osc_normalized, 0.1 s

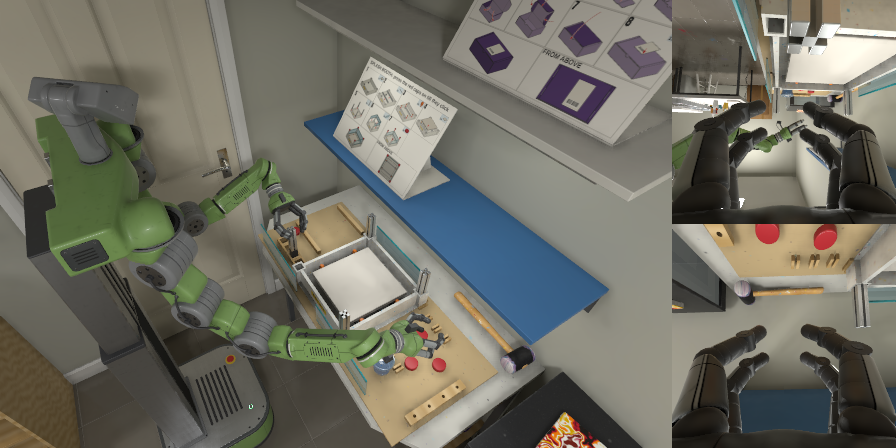R 642 -535 228, 87 0 -50, 0 100 0, 37, tips 18 -27 146, 18 27 146, -18 27 146, -18 -27 147. L 497 20 229, 4 -85 -53, 100 4 0, 40, tips 18 28 146, 18 -28 146, -18 -28 147, -18 28 147. Base. Camera 113 -908 1240, 36 61 -70, 86 -51 0

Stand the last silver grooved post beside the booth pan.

[0.000, 0.000, 0.000, 0.000, 0.000, 0.000, 0.41, 0.000, 0.000, 0.000, 0.000, 0.000, 0.000, 0.000, 0.000, 0.000, 0.000, 0.000, 0.000, 0.017, 0.139, -0.014, -0.014, 0.000, -0.019, 0.36, 0.000, 0.000, 0.000, 0.000, 0.000, 0.000, 0.000, 0.000, 0.000, 0.000, 0.000, 0.000, 0.000, 0.000, 0.000]
